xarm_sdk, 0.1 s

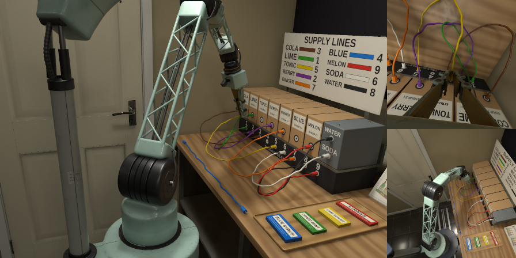R 653 -640 197, 4 -33 -94, 100 9 1, 15. Base. Camera -791 156 638, 89 -32 -32, -33 -94 2
arm.set_servo_cartesian([652.8, -640.4, 197.1, 179.5, 19.3, 94.9])
arm.set_gripper_position(70)
base.move(0.0, 0.0, 0.0)

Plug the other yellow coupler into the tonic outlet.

arm.set_servo_cartesian([640.1, -677.7, 176.1, 180.2, 20.2, 90.1])
arm.set_gripper_position(0)
